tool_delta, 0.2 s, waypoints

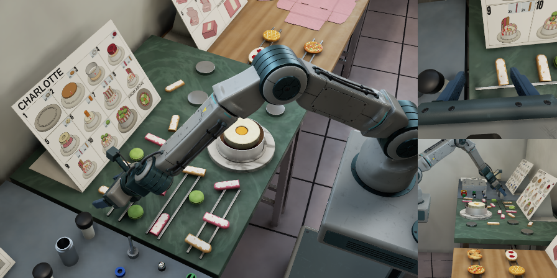R -266 996 728, -62 71 32, 46 0 89, 80. Base. Camera 1065, 0 74 67, 100 1 0

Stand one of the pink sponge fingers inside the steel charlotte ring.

R500501496500500500500 B410500500
